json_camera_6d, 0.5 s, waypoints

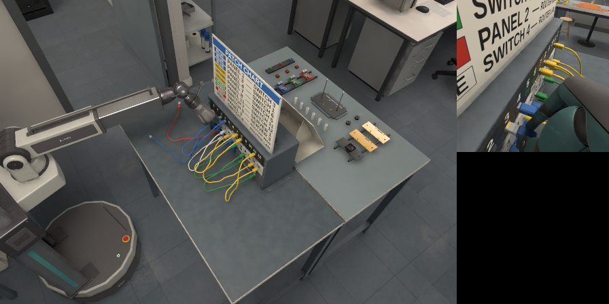R -60 -161 1598, 36 24 90, 59 69 -42, 0, tips 17 36 124, 16 59 122, 7 32 69, -8 29 63, -17 31 56. Base. Camera 1400, 0 -59 -80
{"arm": {"position": [-0.060, -0.161, 1.598], "rotation": [0.724, -0.680, -0.113, 0.586, 0.693, -0.420], "gripper": 0.000, "thumb": [0.017, 0.036, 0.124], "index": [0.016, 0.059, 0.122], "middle": [0.007, 0.032, 0.069], "ring": [-0.008, 0.029, 0.063], "little": [-0.017, 0.031, 0.056]}, "base": [0.000, 0.000, 0.000]}

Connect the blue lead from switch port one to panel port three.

{"arm": {"position": [-0.059, -0.164, 1.598], "rotation": [0.724, -0.681, -0.112, 0.586, 0.692, -0.420], "gripper": 0.000, "thumb": [0.020, 0.071, 0.106], "index": [0.022, 0.028, 0.108], "middle": [0.007, 0.032, 0.070], "ring": [-0.008, 0.029, 0.062], "little": [-0.017, 0.030, 0.056]}, "base": [0.000, 0.000, 0.000]}
